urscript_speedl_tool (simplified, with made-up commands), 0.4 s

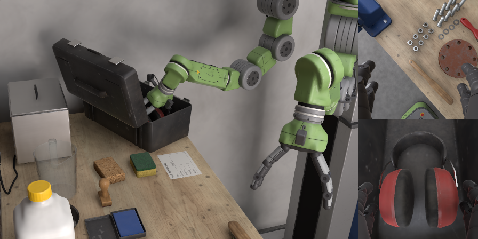R -90 781 1534, -42 86 30, 69 9 72, 126, tips 19 -76 145, 18 76 145, -18 76 145, -18 -76 145. L 249 572 799, -16 93 -34, -91 -1 40, 126, tips 18 74 147, 18 -74 147, -18 -74 147, -18 74 147. Camera 846, 1 46 89, 100 -3 0

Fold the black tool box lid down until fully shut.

right: speedl(in_tool([0.101, -0.027, -0.197, 0.20, -0.15, -0.17]), a=5)
right: rq_move(24)
right: set_thumb([0.000, 0.032, 0.003])
right: set_index([0.000, -0.027, 0.003])
right: set_middle([0.000, -0.029, 0.003])
right: set_ring([0.000, 0.025, 0.002])
left: speedl(in_tool([0.000, 0.000, 0.000, 0.00, 0.00, 0.00]), a=5)
left: rq_move(0)
left: set_thumb([0.000, 0.000, 0.000])
left: set_index([0.000, 0.000, 0.000])
left: set_middle([0.000, 0.000, 0.000])
left: set_ring([0.000, 0.000, 0.000])
